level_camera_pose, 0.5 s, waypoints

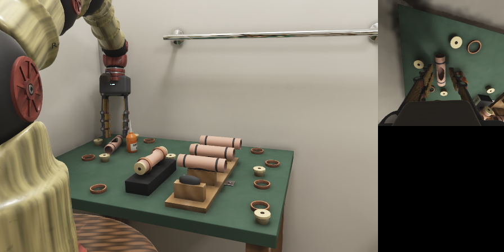R -246 284 1018, -2 97 -24, 100 -1 -10, 46. Camera 336, -1 26 97, 100 2 0
R439571505498597476600499490046

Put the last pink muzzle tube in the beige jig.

R439576505498597476600499490021
